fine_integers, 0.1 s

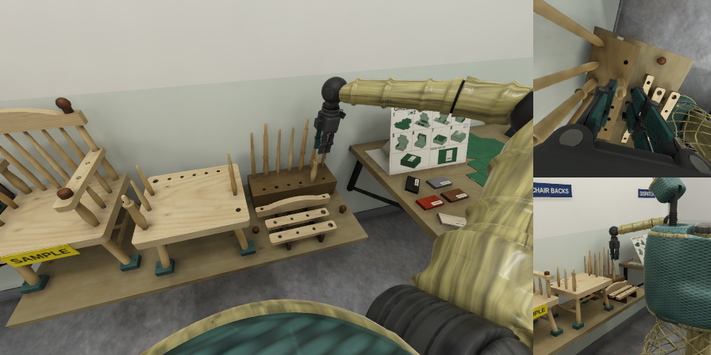R 686 -537 289, -1 0 -100, -99 17 1, 27. Base. Head -24 43. Camera 127 -35 779, 67 -29 -68, -40 -92 0
68591,-53734,28947,20193,-23988,-119,2699,0,0,0,-4148,7495

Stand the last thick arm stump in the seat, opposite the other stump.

68551,-53791,27929,20200,-23991,-10,2699,-3,0,-4,-4133,7494
